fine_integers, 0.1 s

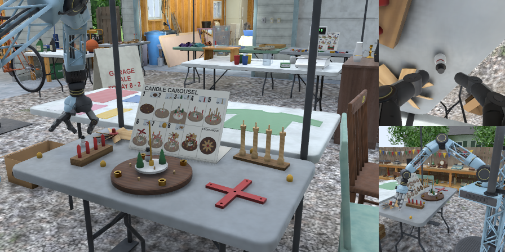R 670 467 85, 12 22 -97, -72 69 7, 44, tips 0 -34 176, 30 124 157, 0 33 178, -30 124 157. Base. Camera -29 -978 578, 65 69 -30, 72 -69 -1
66967,46712,8528,-11431,27050,2279,4360,0,-3435,17594,3034,12414,15721,0,3255,17791,-3034,12423,15748,0,0,0

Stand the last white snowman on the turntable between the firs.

67186,46893,6825,-11423,27054,2283,2634,0,-2418,17593,3034,12381,15745,0,2277,17791,-3034,12468,15727,0,1,-1
